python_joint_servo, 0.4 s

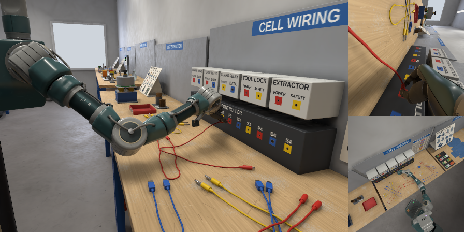R joints 37 39 -9 74 72 -55 -101, 716 -352 72, 78 -22 -59, 28 96 1, 1, tips 16 35 124, 16 58 126, 7 45 62, -10 43 56, -22 42 51. Torso joints 611. Base. Camera -65 -940 339, 63 74 -25, 76 -64 1
arm.servo_j([0.645, 0.683, -0.155, 1.292, 1.253, -0.964, -1.771])
arm.gripper.move(0.001)
arm.move_thumb(0.016, 0.035, 0.124)
arm.move_index(0.016, 0.058, 0.126)
arm.move_middle(0.007, 0.045, 0.062)
arm.move_ring(-0.010, 0.043, 0.056)
arm.move_little(-0.022, 0.042, 0.051)
torso.move(0.611)
base.move(0.000, 0.000, 0.000)

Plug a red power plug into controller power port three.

arm.servo_j([0.648, 0.678, -0.165, 1.303, 1.198, -0.945, -1.699])
arm.gripper.move(0.000)
arm.move_thumb(0.017, 0.051, 0.119)
arm.move_index(0.018, 0.043, 0.121)
arm.move_ring(-0.011, 0.043, 0.055)
arm.move_little(-0.021, 0.041, 0.051)
